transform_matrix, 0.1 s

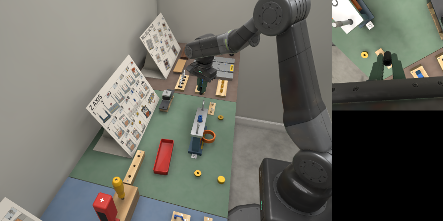R 460 -379 172, 0 0 -100, 86 -50 0, 15. Base. Camera 382 483 811, 21 -71 -67, -96 -27 -2
matrix: 0.502 0.865 0.001 0.460 0.865 -0.502 -0.003 -0.379 -0.002 0.002 -1.000 0.172; gripper: 0.015
base: 0.000 0.000 0.000

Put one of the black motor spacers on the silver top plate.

matrix: 0.502 0.865 -0.002 0.450 0.865 -0.502 0.002 -0.340 0.001 -0.003 -1.000 0.205; gripper: 0.000
